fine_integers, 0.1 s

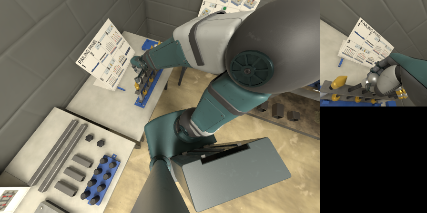R 426 150 274, 11 -3 -99, 90 44 8, 12, tips 15 31 124, 24 59 125, 6 58 125. Base. Camera -6 157 814, 35 -10 -93, -28 -96 0
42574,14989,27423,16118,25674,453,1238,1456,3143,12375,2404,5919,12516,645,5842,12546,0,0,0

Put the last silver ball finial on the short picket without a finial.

42360,14960,26216,16019,25701,473,0,1527,4032,12125,2289,5360,12334,616,5315,12315,-3,0,3
